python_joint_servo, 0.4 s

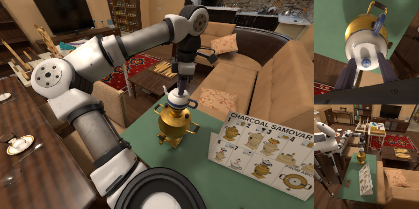R joints -53 115 65 110 57 103 22, 623 -68 385, -1 0 -100, -100 -2 1, 42. Torso joints 565. Base. Camera 251 5 658, 70 4 -71, 6 -100 0
arm.servo_j([-0.928, 2.002, 1.127, 1.918, 0.991, 1.798, 0.389])
arm.gripper.move(0.042)
torso.move(0.565)
base.move(0.000, 0.000, 0.000)

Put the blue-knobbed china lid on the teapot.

arm.servo_j([-0.927, 2.025, 1.098, 1.887, 0.971, 1.824, 0.395])
arm.gripper.move(0.080)
